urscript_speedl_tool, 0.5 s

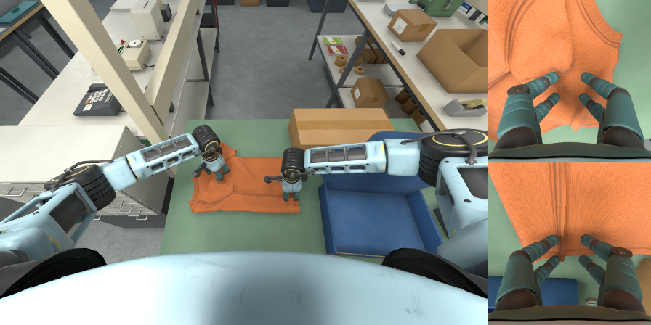R 176 662 252, 16 99 0, 0 0 100, 30, tips 19 -23 131, 19 23 131, -19 23 131, -19 -23 131. L -114 651 326, 0 100 0, -80 0 60, 31, tips 19 24 131, 19 -23 131, -19 -23 131, -19 23 131. Base. Head 0 60. Camera 694, 0 87 50, 100 0 0

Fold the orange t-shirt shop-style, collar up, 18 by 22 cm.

speedl(in_tool([0.004, 0.036, -0.028, -0.01, -0.07, 0.00]), a=5) # right
rq_move(186) # right
set_thumb([0.000, 0.000, 0.000]) # right
set_index([0.000, 0.000, 0.000]) # right
set_middle([0.000, 0.000, 0.000]) # right
set_ring([0.000, 0.000, 0.000]) # right
speedl(in_tool([0.004, 0.019, -0.046, 0.00, 0.00, 0.60]), a=5) # left
rq_move(185) # left
set_thumb([0.000, 0.000, 0.000]) # left
set_index([0.000, 0.000, 0.000]) # left
set_middle([0.000, 0.000, 0.000]) # left
set_ring([0.000, 0.000, 0.000]) # left
set_base([0.000, 0.000, 0.000])
set_head([0.00, 0.00])
